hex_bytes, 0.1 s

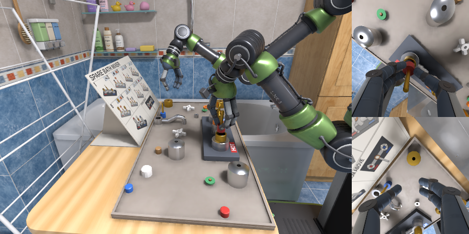R -26 274 922, 0 100 0, 75 0 66, 35, tips 0 -27 145, 12 26 147, -12 26 147. L 134 287 555, 2 100 -2, -52 3 85, 15, tips 0 15 144, 12 -16 146, -12 -18 146. Base. Camera 406, -1 43 90, 100 3 0

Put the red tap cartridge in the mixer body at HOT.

800800800800800800B7780080080080080080080080080080380182B800800800FFF800800800800800800800800800800800800
